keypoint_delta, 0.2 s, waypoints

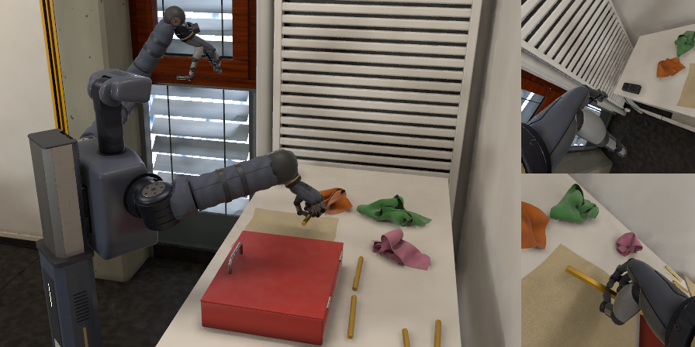R 166 885 1789, 1 100 0, 97 -1 -25, 2, tips 18 33 107, 19 57 108, 7 45 63, -10 43 56, -22 42 51. L -192 477 2116, 0 100 0, -79 0 -61, 96, tips 15 12 123, 21 -106 124, 4 -106 125, -13 -107 122, -28 -104 102. Base. Camera 1747, 0 38 93, 100 0 0

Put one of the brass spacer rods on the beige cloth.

R468509509503500500494500502t498503498i501493495m500500501r500500500l501499500 L500500500 B500500500
